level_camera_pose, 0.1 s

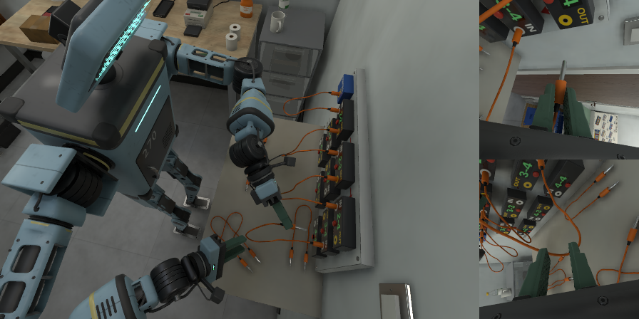R 5 684 96, 77 48 43, -12 76 -63, 25. L 123 592 137, 49 42 -76, -13 -83 -54, 13. Base. Camera 896, 0 88 47, 100 0 0
R501671274577548543488576437025 L531648284549542424487417446013 B500500500

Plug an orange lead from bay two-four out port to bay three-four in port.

R502672269576548543488576437025 L534649280549542424487417446000
